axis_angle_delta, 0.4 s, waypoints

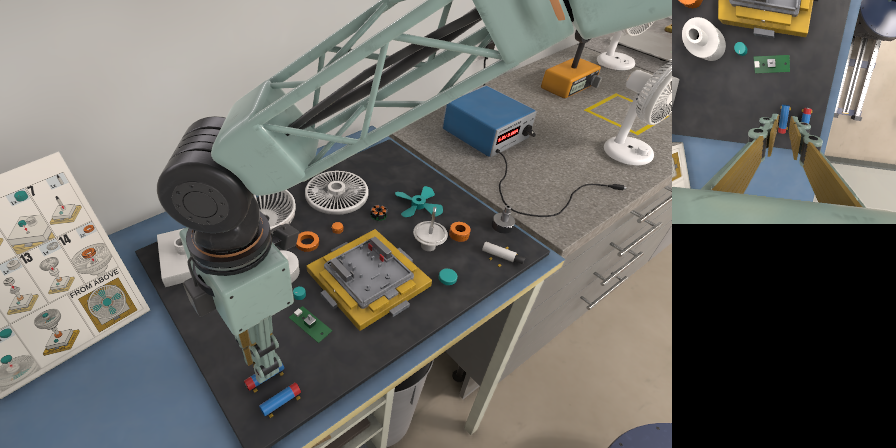R 743 -604 70, 0 0 -100, -1 100 0, 23. Camera 850 -235 689, -40 -60 -69, -82 57 -2

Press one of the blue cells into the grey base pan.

position: -0.1 -0.1 -1.8
